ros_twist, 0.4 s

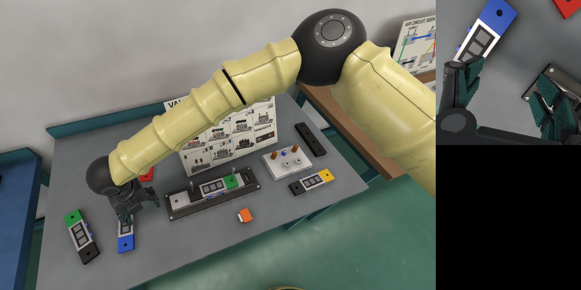R 825 -61 921, 0 0 -100, -36 -93 0, 79. Base. Camera 527 -21 1544, 30 -49 -82, -85 -53 2

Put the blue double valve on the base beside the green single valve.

twist: {linear: {x: 0.089, y: 0.131, z: -0.032}, angular: {x: 0.01, y: 0.03, z: -0.83}}
gripper: {position: 0.079}
cmd_vel: {linear: {x: 0.000, y: 0.000}, angular: {z: 0.000}}
